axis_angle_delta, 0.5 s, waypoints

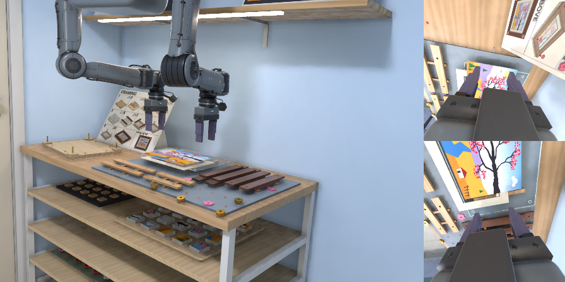R 288 -195 137, 1 0 -100, 98 -21 1, 62. L 346 84 137, 0 0 -100, 98 -21 0, 62. Base. Camera -1025 -884 402, 88 44 -18, 46 -89 6

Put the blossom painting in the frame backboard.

right position: 0.0 0.1 -4.7; rotation: 0.89 -0.45 0.06 0.1
left position: 0.0 0.0 -4.7; rotation: -0.39 -0.26 -0.89 0.2
base: 0.0 0.0 0.0
